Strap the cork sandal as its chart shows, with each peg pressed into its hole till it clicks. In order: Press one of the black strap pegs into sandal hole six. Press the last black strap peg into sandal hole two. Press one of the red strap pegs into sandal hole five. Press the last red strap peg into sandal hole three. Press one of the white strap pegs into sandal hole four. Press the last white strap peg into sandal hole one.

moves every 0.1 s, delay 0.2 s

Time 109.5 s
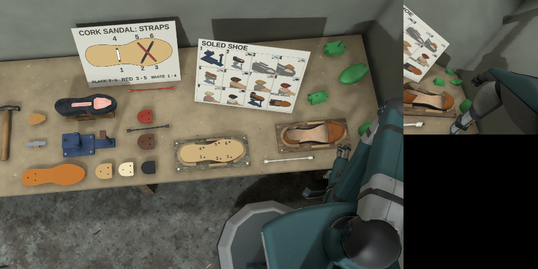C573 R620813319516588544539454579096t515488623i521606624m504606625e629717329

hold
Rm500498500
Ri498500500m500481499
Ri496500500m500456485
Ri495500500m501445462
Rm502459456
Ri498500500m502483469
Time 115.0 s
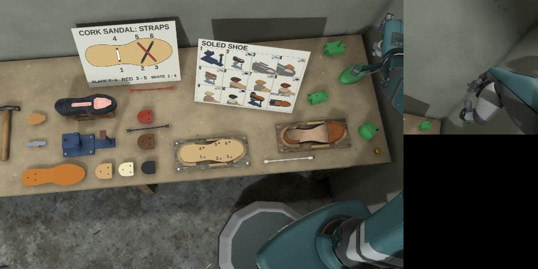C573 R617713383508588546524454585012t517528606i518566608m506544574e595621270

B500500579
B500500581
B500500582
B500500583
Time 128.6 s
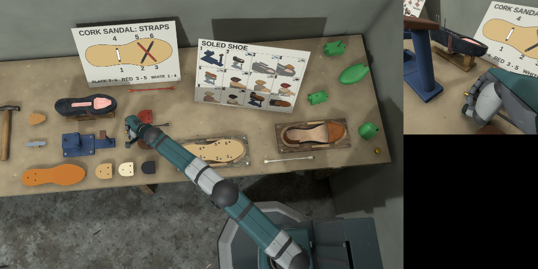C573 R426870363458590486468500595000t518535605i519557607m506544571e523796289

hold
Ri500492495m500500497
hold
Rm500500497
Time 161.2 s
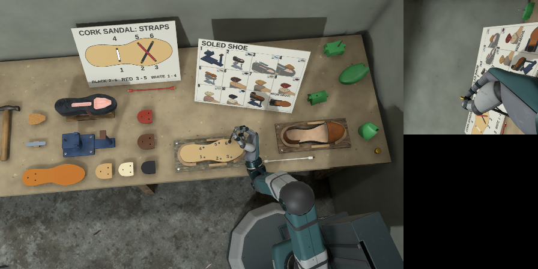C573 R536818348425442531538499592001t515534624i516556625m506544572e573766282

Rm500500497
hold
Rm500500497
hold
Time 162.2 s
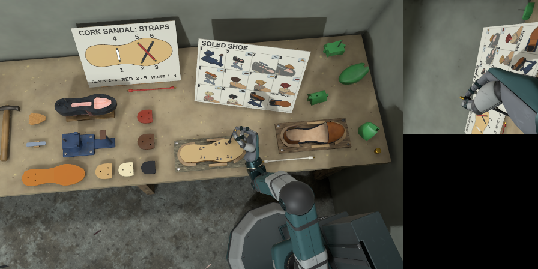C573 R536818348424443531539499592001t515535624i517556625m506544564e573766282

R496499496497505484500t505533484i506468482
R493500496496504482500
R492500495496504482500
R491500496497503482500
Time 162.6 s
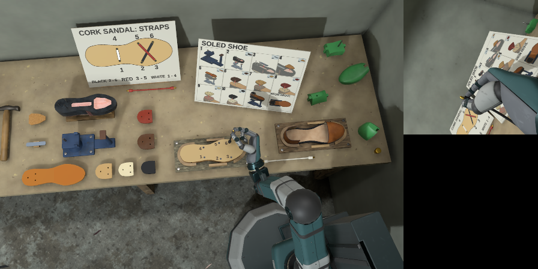C573 R534818347417461539545494589000t515536624i517556625m506545563e576760276

R491500496498502482500
R491500496498501482500
R490500495498501481500
R489501496499500481500
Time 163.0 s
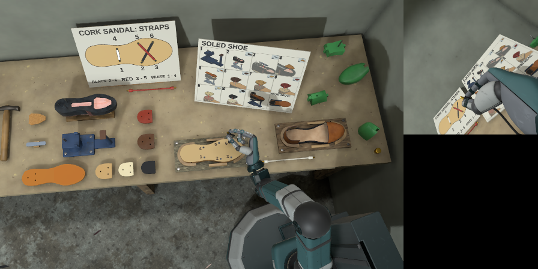C573 R530819345411487544545485588000t515536624i516556625m506545563e579754266

R490501496499499481500
R490502496500499482500
R490502495501498482500
R489503495501498481500
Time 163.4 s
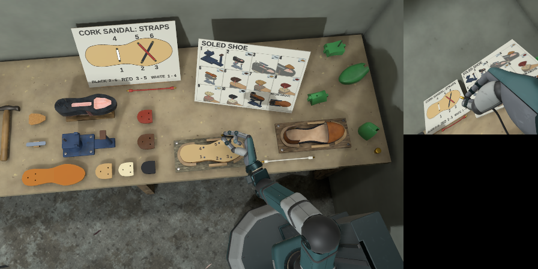C573 R526821344411513544540474588000t515536624i516556625m506545563e583749257

R490503495501497482500
R491504495502497482500
R491504495503496482500
R491505495503496482500
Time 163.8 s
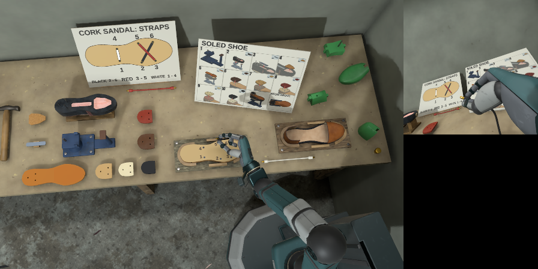C573 R522823342416536541528463589000t515536624i516556625m506545563e585747251

R492506494503496483500t506533483
R492506494504495483500
R492507494505495483500
R493507494505494483500
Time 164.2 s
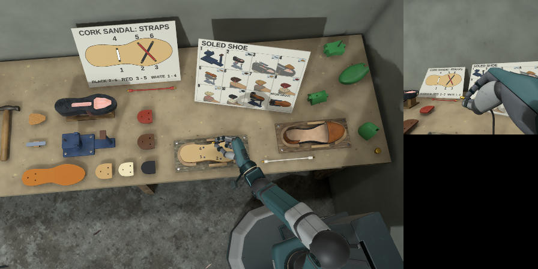C573 R519826339426555539511453588000t515536624i516556625m506545563e587746247

R494507494505494483500
R495508494505494484500
R495509494506494484500
R496510494506494484500
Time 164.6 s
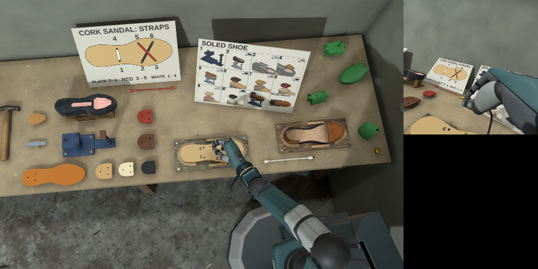C573 R516830337439570538490446584000t515536623i516556625m506545563e587745245

R497510494506494484500t506526489i505473487m500500499
R497510494506493485500t505519493i503480492m500501498
R497510494507493485500t504514495i502484494
R498510494507493485500
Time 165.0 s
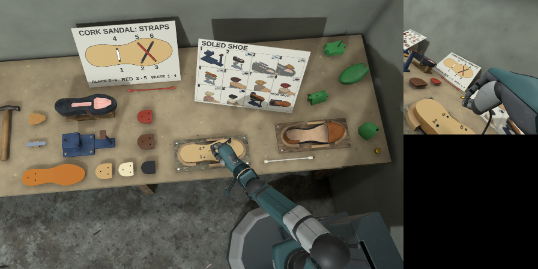C573 R516835334454579540469444576000t516536624i516557625m506545563e587745245

R499510495507493485500m500500501
R500510495507493485500
R500510495506492484500
R501509496506492485500
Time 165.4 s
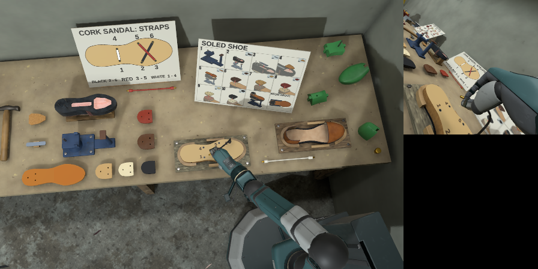C573 R515840332468584544448445566001t517535624i516557626m506546562e586745245

R501509496507492485500
R501510496507492485500
R502510497507492486500
R502509497507492486500
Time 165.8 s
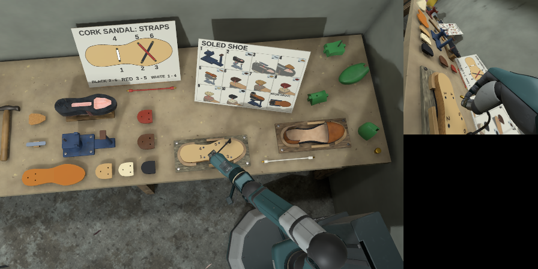C573 R516843331481585550431453554001t517535624i516557626m506546562e585746245

R502508498507492486500
R503507498508491486500
R503507498508491486500
R503507499508491486500
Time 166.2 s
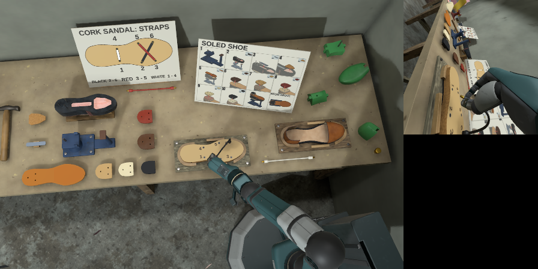C573 R518848330494581558414466538001t517535624i516557626m506546562e584746246

R503506500508491486500
R503505500508491487500t500515495
R503504500509491487500
R504503501510491488500t500516494i503483493
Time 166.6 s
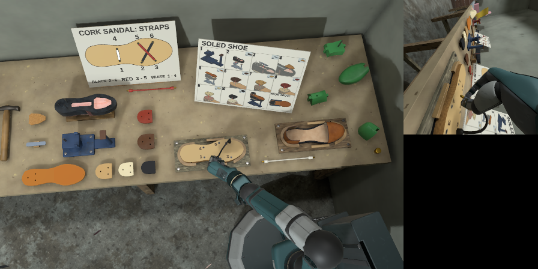C573 R519850330502573568404482522001t518535624i516557626m506546562e583746247

R504501502511492490500t501517494
R506495501512495496500t501518493i504482492
R508492499511499503500i504481492
R507502498508500504500t501519493i503480491
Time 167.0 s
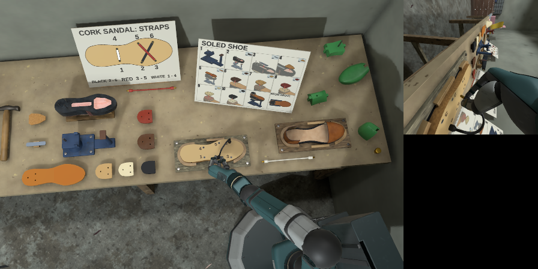C573 R521850330504561579400496508001t517535624i516557625m506546562e582747248

R503512500504500502500t501520493i498479491
R501511501i499486493m500499500
Rt504516494i503485493m500499501
Rt502499502i499502502m500498512
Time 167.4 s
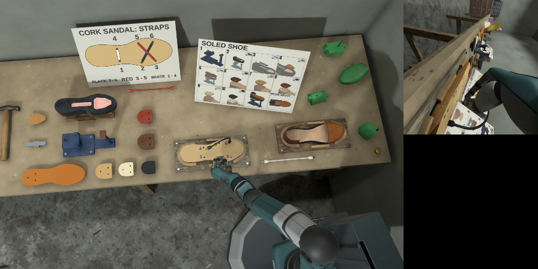C573 R523852330501553585401491507000t514541622i517549623m506546562e581747250

hold
Rt502501502i500500501
Rt501504501
Rt502513496i502487495m500500499
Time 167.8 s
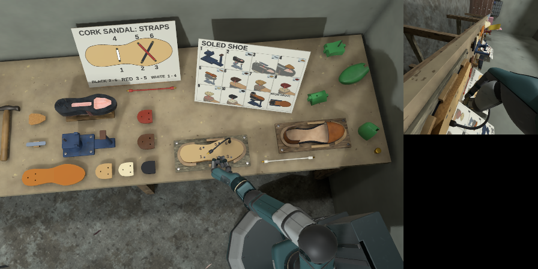C573 R523852330501553585401491507000t514539624i517552626m506543573e580748251

Rt502514494i502485494m500500497
Rt502505498i501493498
Rt502503499i501496499m500500497
Rt502503499m500500497
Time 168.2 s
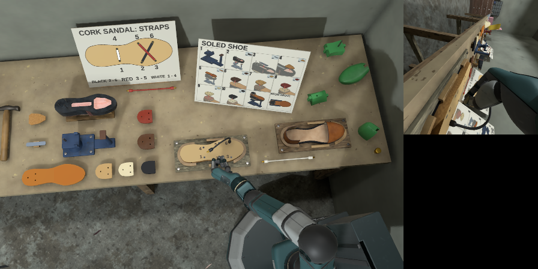C573 R523852330501553585401491507000t513541624i517551625m506543572e580748251

R501499499499501501500t502503499i501497499
R502494497494503503500t501498499i500503500m500499500
R504489495490505504500t501490500i498514502m500500503
R506487494487506506500t501486500i498520502m500500505
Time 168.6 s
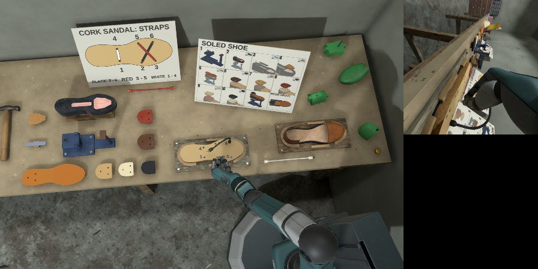C573 R523852330501555584401490508000t514539625i517550625m506543569e580748250

R506486494486508507500i498518500
R506485494485508507500
R506485494485509506500
R506485495486509506500
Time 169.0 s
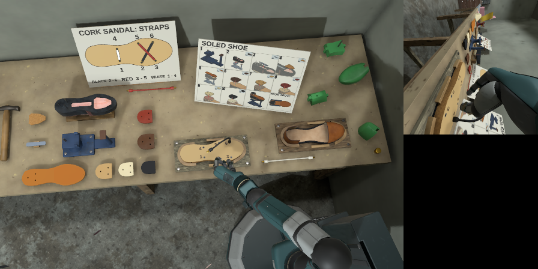C573 R526847327503570571404483521014t515526625i516567626m506543574e587745242

R506486495486510507500
R504486497486510507500
R502487499487510506500
R501488501487510506500
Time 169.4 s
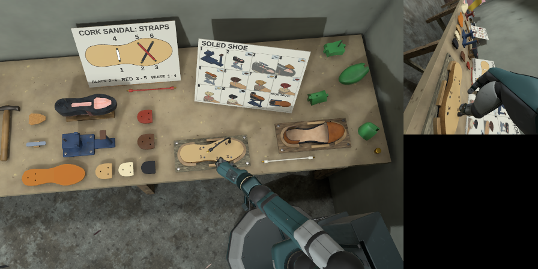C573 R528841323504584553410480539017t515525624i515570626m506543574e594743234

R500488504487511506500
R498489507487511505500
R496491509487512505500
R494491511487512506500
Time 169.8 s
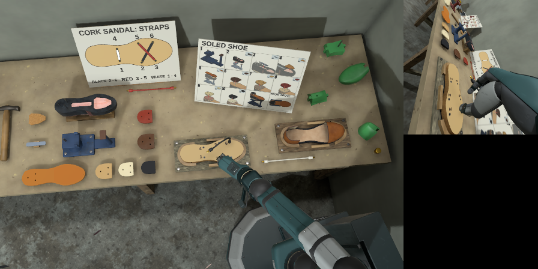C573 R528836324503594535420482557017t515525625i515570626m506543574e596743231

R493491513488512505500
R492493515488512505500
R490493516489513505500
R490493516489513505500
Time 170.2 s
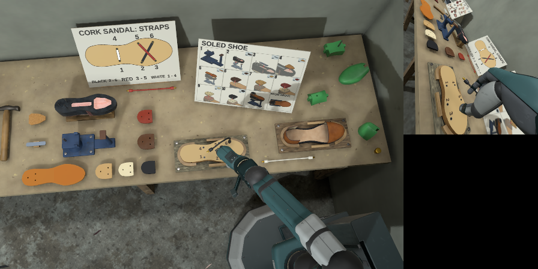C573 R526832328500599516433489574017t515525625i515570626m506543574e593743236

R491493516489513504500
R491493516489513504500
R491493515490512504500
R493495512492510503500
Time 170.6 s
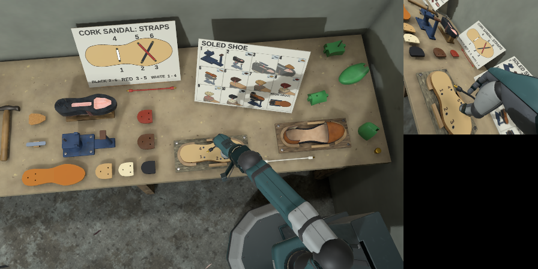C573 R521829334495600498450499586017t515525625i515570626m506543574e588745243

R495496509495507502500
R498498504498504501500
hold
R500500500500500500500
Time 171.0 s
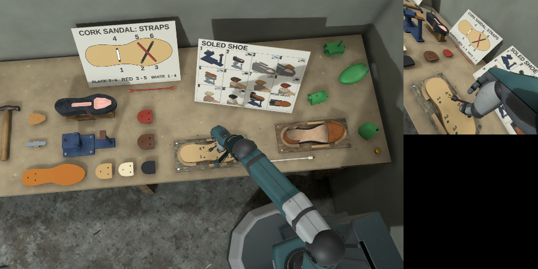C573 R518827339490599489462507592017t515525625i515570626m506543574e584746249

hold
R499502499
R493510496500498500500
R488518493500497500500
